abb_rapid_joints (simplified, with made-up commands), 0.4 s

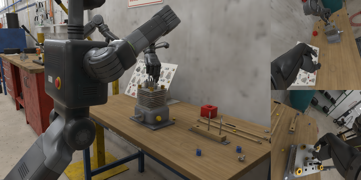R joints 124 -1 -118 80 -53 108 2, 420 -34 997, 0 0 -100, -42 -91 0, 2, tips 13 36 124, 16 61 125, 6 45 63, -10 43 56, -22 42 51. L joints 86 74 -45 96 114 -96 -29, 410 365 1113, -1 -1 -100, -50 87 0, 15, tips 15 -26 124, 15 -68 125, 7 -43 74, -10 -40 66, -22 -39 60. Torso joints 251. Base. Camera -352 -892 1233, 58 78 -24, 80 -60 -1
T_ROB_R: MoveAbsJ [123.7,-1.2,-117.7,79.8,-52.6,107.8,2.5], v10, fine, tool0;
T_ROB_R: g_MoveTo 2.3;
T_ROB_R: Set_thumb [13.4,35.8,123.6];
T_ROB_R: Set_index [16.4,60.9,125.1];
T_ROB_R: Set_middle [6.4,45.4,62.9];
T_ROB_R: Set_ring [-10.2,43.4,55.5];
T_ROB_R: Set_little [-22.0,42.0,51.1];
T_ROB_L: MoveAbsJ [86.3,73.5,-45.2,96.1,113.8,-96.0,-29.3], v10, fine, tool0;
T_ROB_L: g_MoveTo 14.6;
T_ROB_L: Set_thumb [15.3,-26.0,124.0];
T_ROB_L: Set_index [15.3,-67.8,125.2];
T_ROB_L: Set_middle [6.5,-43.4,74.0];
T_ROB_L: Set_ring [-9.8,-40.3,66.0];
T_ROB_L: Set_little [-21.7,-38.9,59.9];
Set_torso [251.2];
Set_base [0.0,0.0,0.0];

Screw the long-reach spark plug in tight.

T_ROB_R: MoveAbsJ [127.8,4.5,-112.8,101.3,-77.2,99.2,-29.5], v300, fine, tool0;
T_ROB_R: g_MoveTo 7.2;
T_ROB_R: Set_thumb [14.2,31.4,123.6];
T_ROB_R: Set_index [16.4,62.9,125.1];
T_ROB_R: Set_middle [6.4,45.4,64.9];
T_ROB_R: Set_ring [-10.2,42.4,56.5];
T_ROB_R: Set_little [-21.3,41.1,51.8];
T_ROB_L: MoveAbsJ [86.5,73.4,-45.2,96.1,113.7,-96.1,-29.2], v10, fine, tool0;
T_ROB_L: g_MoveTo 14.4;
T_ROB_L: Set_thumb [15.6,-26.2,124.0];
T_ROB_L: Set_index [15.3,-67.6,125.1];
T_ROB_L: Set_middle [6.5,-43.5,74.2];
T_ROB_L: Set_ring [-9.8,-40.3,65.5];
T_ROB_L: Set_little [-21.5,-38.9,60.0];
Set_torso [250.3];
Set_base [-0.1,-0.1,0.0];
